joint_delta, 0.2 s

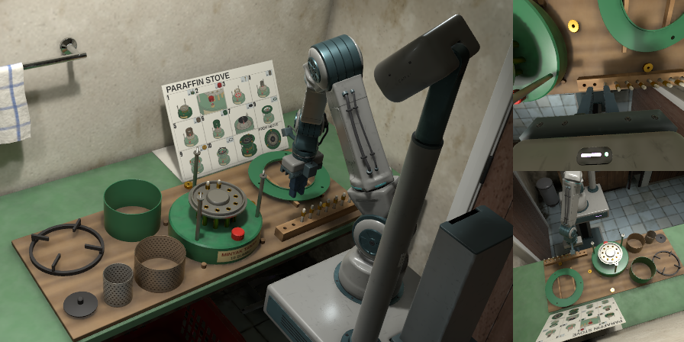R joints -20 28 -38 129 33 33 -44, 432 -82 143, 0 0 -100, 2 -100 0, 18. Torso joints 574. Base. Camera -630 977 1253, 62 -53 -58, -58 -81 12

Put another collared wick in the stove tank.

R563523542534554443416500 B500500500
